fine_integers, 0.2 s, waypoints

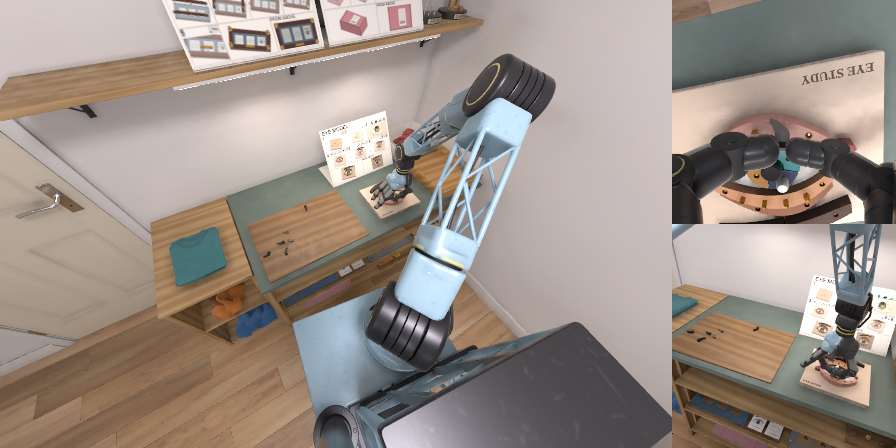R 625 -377 65, -1 0 -100, 14 99 0, 4, tips 0 -16 158, 30 105 172, 0 12 160, -30 99 175. Camera 9 177 903, 55 -21 -81, -36 -93 0
62470,-37745,6509,-2171,-31272,70,449,0,-1611,15816,3035,10512,17214,0,1168,16013,-3034,9944,17480

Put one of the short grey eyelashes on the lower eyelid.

62424,-37827,6093,-2173,-31200,234,0,0,-1090,15534,3034,10840,16977,0,413,15625,-3034,9937,17486
